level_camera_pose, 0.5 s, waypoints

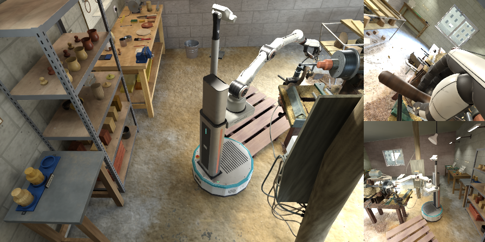R 1124 1113 1838, 33 94 -4, 94 -32 11, 26, tips 21 38 176, 30 86 177, 6 85 178, -17 81 172, -39 83 155. Base. Camera 1387, -4 72 69, 100 5 0
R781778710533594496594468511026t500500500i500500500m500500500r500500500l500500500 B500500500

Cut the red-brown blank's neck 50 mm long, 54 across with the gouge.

R781778708533594495594468511011t495527492i499487495m500489495r500498499
